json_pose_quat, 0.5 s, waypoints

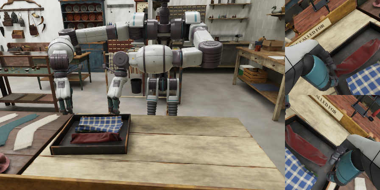R 628 -487 972, -23 -3 -97, 94 24 -23, 21, tips 22 37 153, 30 78 155, 6 78 155. L 610 -237 976, -21 -3 -98, -98 3 21, 20, tips 22 -38 153, 30 -78 155, 6 -79 155. Base. Camera 1499 11 1402, -93 -11 -36, -11 99 -2
{"right": {"position": [0.628, -0.487, 0.972], "rotation": [0.081, -0.612, -0.783, 0.081], "gripper": 0.021, "thumb": [0.022, 0.037, 0.153], "index": [0.030, 0.078, 0.155], "middle": [0.006, 0.078, 0.155]}, "left": {"position": [0.610, -0.237, 0.976], "rotation": [0.085, 0.692, -0.714, -0.064], "gripper": 0.020, "thumb": [0.022, -0.038, 0.153], "index": [0.030, -0.078, 0.155], "middle": [0.006, -0.079, 0.155]}, "base": [0.000, 0.000, 0.000]}

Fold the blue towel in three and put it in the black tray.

{"right": {"position": [0.626, -0.487, 0.990], "rotation": [0.064, -0.612, -0.785, 0.066], "thumb": [0.021, 0.036, 0.153], "index": [0.030, 0.078, 0.154]}, "left": {"position": [0.607, -0.238, 0.994], "rotation": [0.067, 0.693, -0.715, -0.055], "middle": [0.006, -0.078, 0.155]}, "base": [0.000, -0.001, 0.000]}
